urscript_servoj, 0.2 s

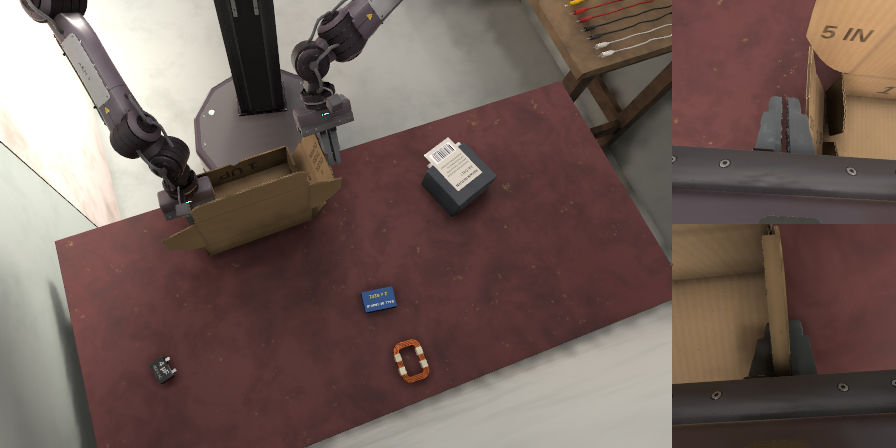R joints 34 23 -54 58 -33 -37 65, 593 -149 842, 38 9 -92, 23 -97 0, 9. L joints 32 43 -71 103 -12 -68 96, 518 158 962, 62 15 -77, 23 -97 0, 4. Torso joints 917. Base. Camera 1031 52 1975, -34 8 -94, 15 99 3
servoj([0.5981, 0.3937, -0.9399, 1.0123, -0.5700, -0.6462, 1.1290]) # right
rq_move(234) # right
servoj([0.5618, 0.7487, -1.2337, 1.7959, -0.2020, -1.1847, 1.6823]) # left
rq_move(246) # left
set_torso([0.917])
set_base([0.000, 0.000, 0.0000])

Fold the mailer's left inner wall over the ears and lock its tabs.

servoj([0.5876, 0.3965, -0.9529, 1.0121, -0.5324, -0.6283, 1.1196]) # right
rq_move(255) # right
servoj([0.5682, 0.6510, -1.1946, 1.7679, -0.2366, -1.2530, 1.6678]) # left
rq_move(166) # left
set_base([0.000, 0.000, 0.0003])
